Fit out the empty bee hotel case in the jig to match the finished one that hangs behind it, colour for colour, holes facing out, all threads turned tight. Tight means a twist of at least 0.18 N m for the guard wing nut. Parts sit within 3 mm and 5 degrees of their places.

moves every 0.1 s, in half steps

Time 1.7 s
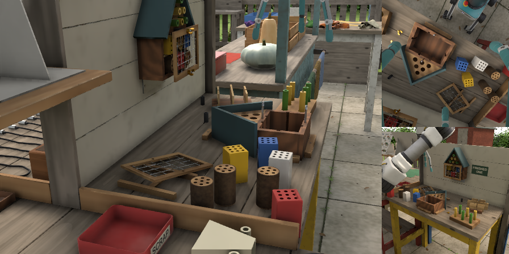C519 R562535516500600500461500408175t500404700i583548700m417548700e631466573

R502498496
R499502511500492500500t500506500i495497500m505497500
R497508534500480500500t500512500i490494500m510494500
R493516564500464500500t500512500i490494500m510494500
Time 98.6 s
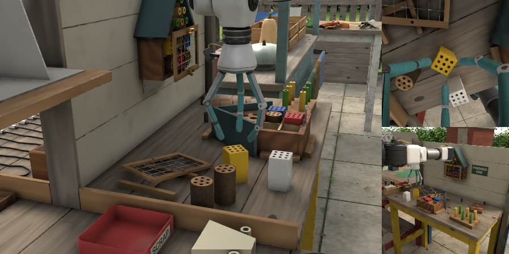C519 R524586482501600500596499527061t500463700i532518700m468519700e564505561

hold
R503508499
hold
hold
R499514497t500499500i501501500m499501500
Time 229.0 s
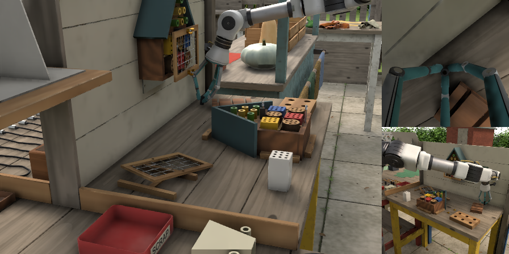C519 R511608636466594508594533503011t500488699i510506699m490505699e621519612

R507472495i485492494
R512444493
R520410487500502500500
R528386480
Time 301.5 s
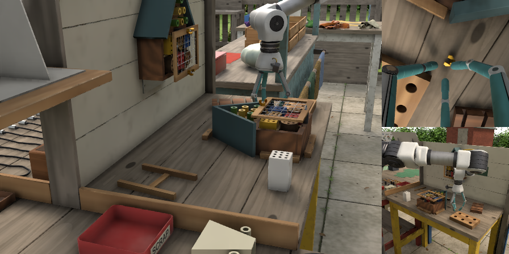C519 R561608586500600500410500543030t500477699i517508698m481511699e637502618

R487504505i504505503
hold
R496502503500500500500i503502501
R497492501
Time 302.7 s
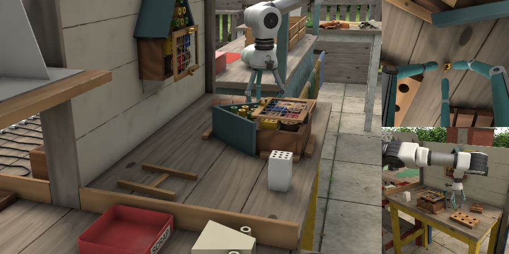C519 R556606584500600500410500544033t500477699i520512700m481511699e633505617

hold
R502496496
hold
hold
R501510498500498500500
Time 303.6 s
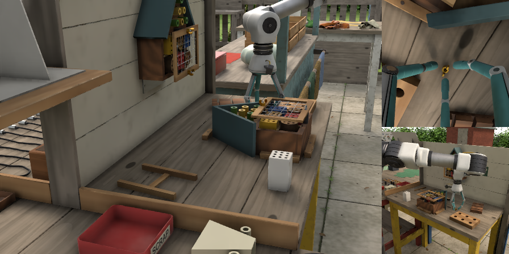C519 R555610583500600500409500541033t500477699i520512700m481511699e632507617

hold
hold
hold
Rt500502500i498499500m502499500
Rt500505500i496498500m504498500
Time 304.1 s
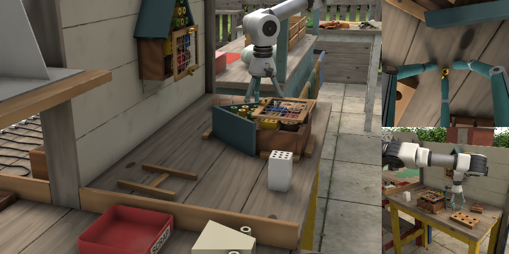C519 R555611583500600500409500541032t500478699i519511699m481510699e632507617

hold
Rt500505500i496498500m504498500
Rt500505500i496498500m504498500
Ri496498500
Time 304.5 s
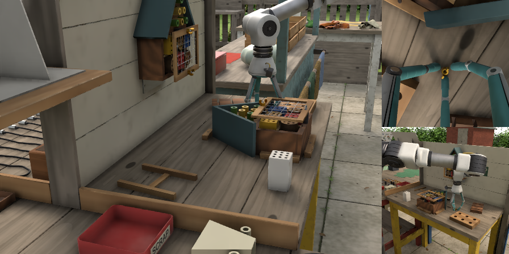C519 R555611583500600500409500541020t500484699i515509699m486508699e632507617

Rt500505500i497498500m504498500
Rt500504500i497498500m504498500
Rt500505500i497498500
R503500499t500499500i496497500m499500500
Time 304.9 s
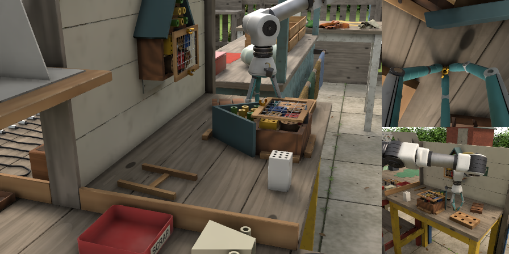C519 R555611583500600500409500541013t500487700i511507699m489507699e632507617

Rt500503499i497498499m503498499
Rt500507498i493495497m509494497
Rt500512496i489494495m514492495
Rt500512496i489493495m512492495
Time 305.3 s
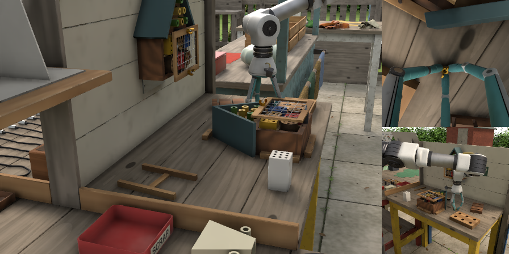C519 R555611583500600500409500541010t500488699i509506699m491506699e632507617

R503496499t500511496
R501474498
R501446498
R504406493500496500500
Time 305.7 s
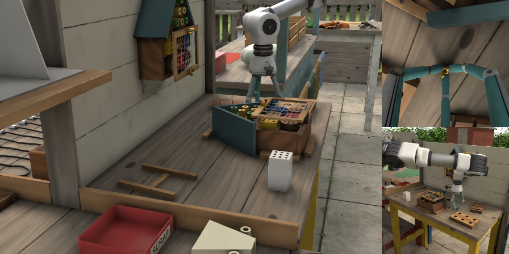C519 R555610583500600500409500541009t500489699i509506699m491506699e632506617

R508378484500492500500
R516362463500480500500
R523358440500466500500
R533374409501448498500i490492495m510491495
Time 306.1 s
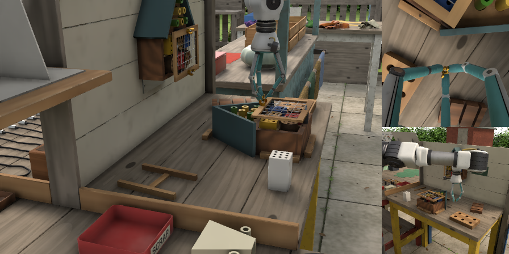C519 R556592580499600500407499536009t500489699i509506699m491506699e635501618

R544396383501434498500
R550430362501420498500
R555456351500412500500e448520488
R557480343500408500500e432528480
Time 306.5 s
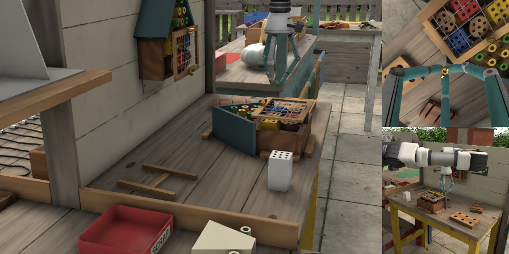C519 R563576560500600500400500495009t500488699i509506698m491505699e631503617

R557492343500408500500
R555500351499414497500
R550506366499422497500
R539514399499442497500
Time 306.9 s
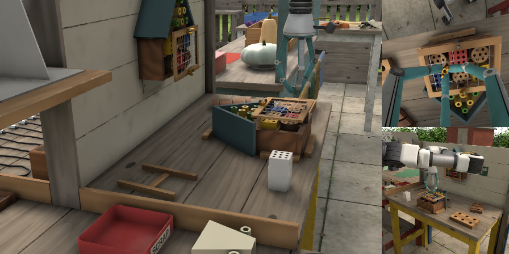C519 R571576536500600500414500450009t500488699i509506698m491505699e616510612

R527520431500460500500
R517518461
R509510482498490499500i491491496m510491495
hold
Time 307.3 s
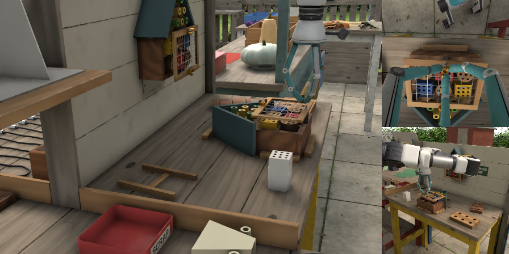C519 R574579528500600500424500435009t500488699i509506698m491505699e610514608

hold
hold
hold
R504498497
R508500497501500503500
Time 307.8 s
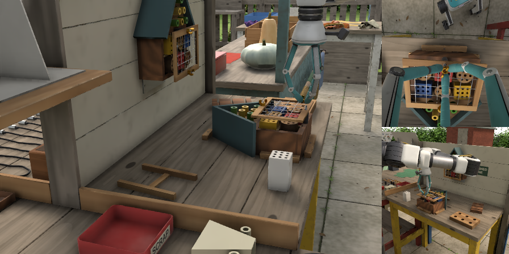C519 R574579527500600499424500435009t500488699i509505698m491505699e610514608

R508502497
R508504497
R505506498
R504510497
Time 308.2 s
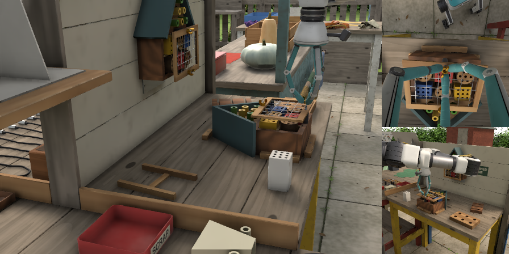C519 R575580527499600500424499435009t500488699i509505698m491505699e610514608

R501512498
R501512498
R501512498
R502512496
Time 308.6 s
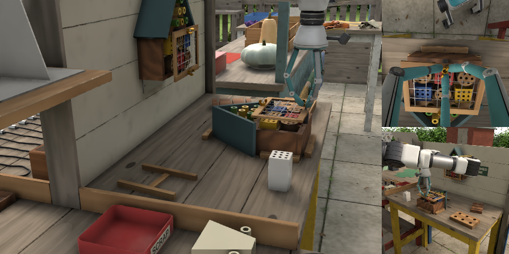C519 R575582528500600500424499435009t500488699i509505698m491505699e610514608

R504510497
Ri491492496m509490495
hold
hold
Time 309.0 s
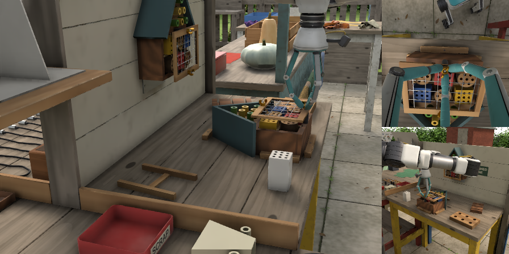C519 R575583527499600500424499435009t500488699i509505698m491505698e611515608

R504500497500548500500
R503500499500598500500
R503500499500638500500
R503500499500656500500
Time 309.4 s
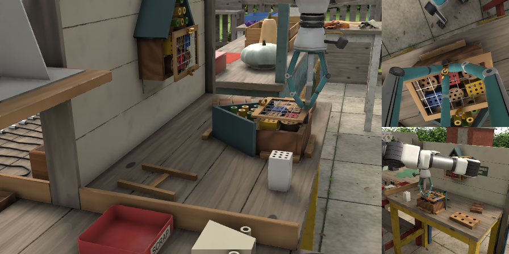C519 R575583528499600500406499467009t500488699i510505698m491506698e611515608

R503502499500662500500e507494504
R503502499500664500500
R504500497500664500500i491494497m508488496
R504500497499664502500
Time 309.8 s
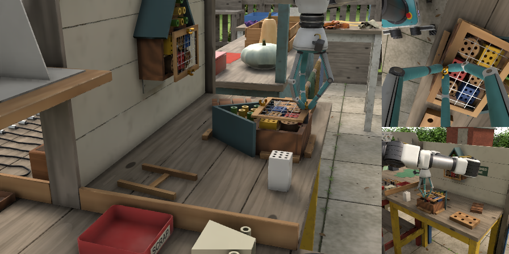C519 R575583528500600500420500559009t500488699i510505698m491505698e610515608

R504500497499664502500
R505502498499664502500
R505502498500664500500
R504502497500664500500
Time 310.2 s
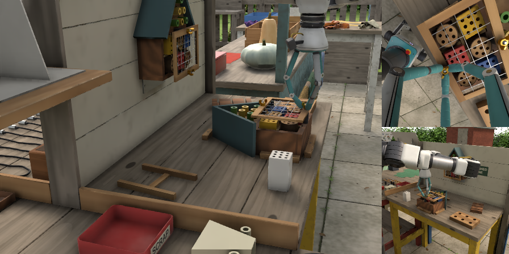C519 R575583528499600500494500600009t500488699i509505699m491505699e611516608

R504502497500664500500
R504502495499664502500
R504500495499664502500
R503500495499662502500e510498507
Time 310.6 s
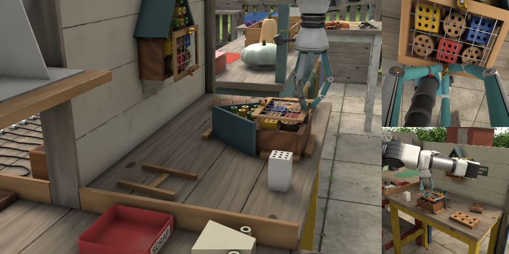C519 R575583528499600500573501569009t500488699i509505699m491505699e611517608

R502502496500662500500
R502502496500664500500
R502502496500664500500
R500502496500664500500
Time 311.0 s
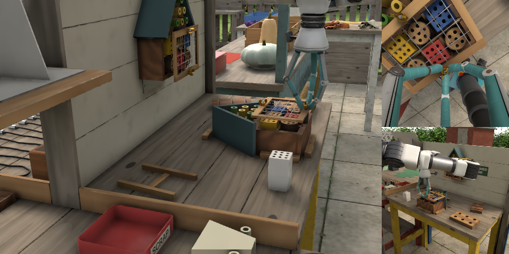C519 R575583528499600500599501489009t500488699i509505699m491505699e611518608

R500502496500664500500
R500502496500664500500
R501502498499664502500e510500503
R501502498499664502500
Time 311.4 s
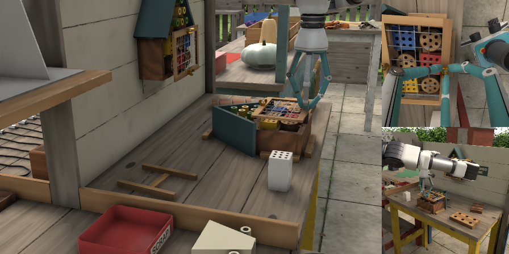C519 R575583527499600500556500417009t500488699i510505699m491505699e611520607

R501500498499664502500
R501502498500656500500i492495497m508487495
R501502498500616500500
hold
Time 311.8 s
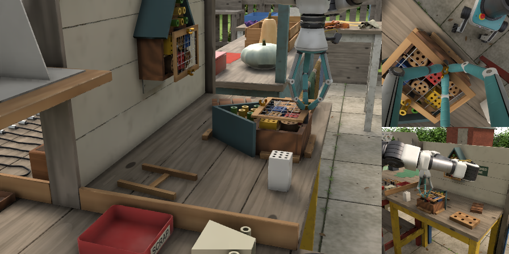C519 R575583527499600500483500401009t500488699i509505699m491505698e611521607

R501500498500530500500
hold
hold
hold
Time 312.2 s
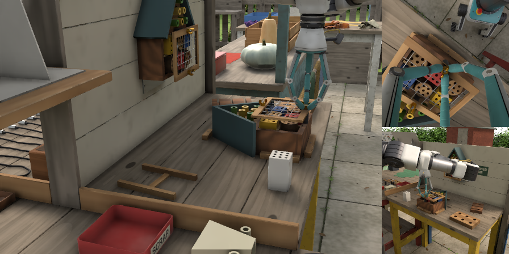C519 R575583527499600500475500403009t500488699i509506699m491504698e611521607

R501498498
hold
hold
hold
Ri492493496m508489495
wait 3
Ri493493497m507490496
Rt500505498i497497498m504495498
Rt500499500i500501500m499500500
Ri501500500m499500500
Rt500499500i501501500m498500500
Rt500498500i502501500m498500500
R504498497t500497500i503501500m497501500
Rt500493500i507504500m491505500
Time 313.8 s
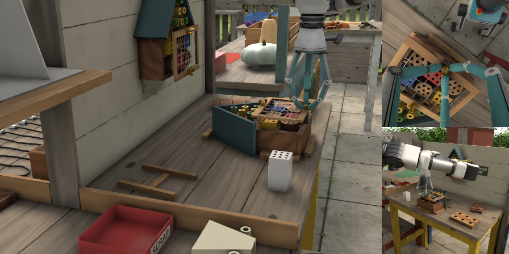C519 R575583527499600500475500403015t500485699i512507699m489506699e611521607

Rt500494500
Ri505503501m495504501
Ri502501501
R503492499500468500500
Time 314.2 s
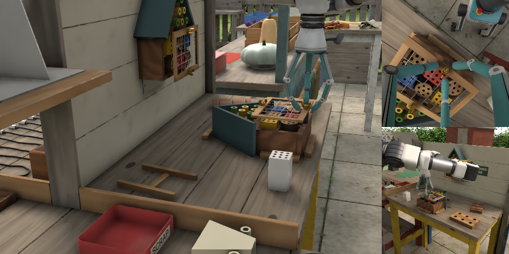C519 R575583527499600500475500403031t500478699i519511699m481511699e611521607

R503482499500420500500t500499500
R503480499500376500500
R503484499500350500500
R503492499500340500500
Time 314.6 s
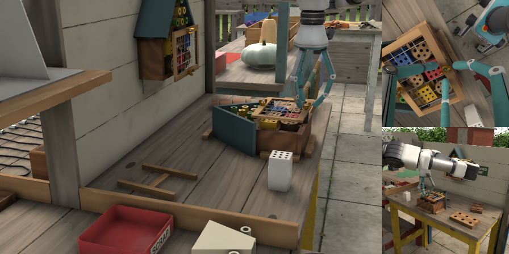C519 R575581527499600500516500401032t500478699i519511700m481511700e611520607

R503496499502336501500
R504498497502334501500
R502498496502334501500
R502498496503334499500
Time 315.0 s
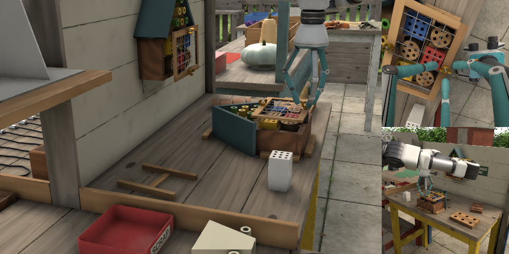C519 R575581528499600500591501459032t500477699i519511700m481511700e611519608

R502498496501334498500e505484507
R504498497501334498500
R504498497500334500500
R504498497500334500500
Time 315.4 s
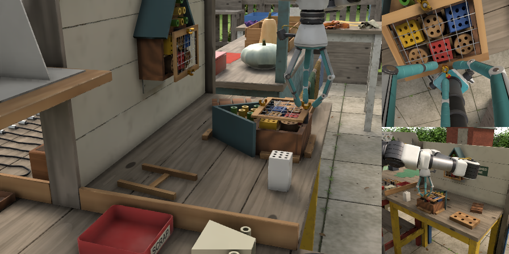C519 R575581528500600500594500535032t500477699i519511700m481511700e611518608

R504498497500336500500
R501498498500336500500
R501498498500336500500
R501496498500334500500
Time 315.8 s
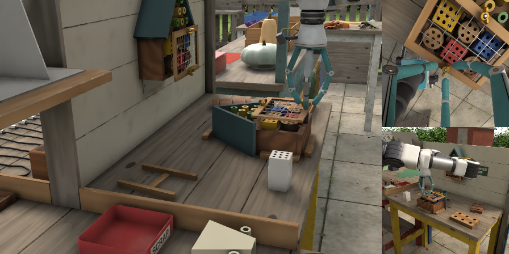C519 R575581528500600500521500598032t500477699i519511700m481511700e611517608

R504496497500334500500
R504496497502334501500
R504498497502334501500
R501498498502334501500e506488505
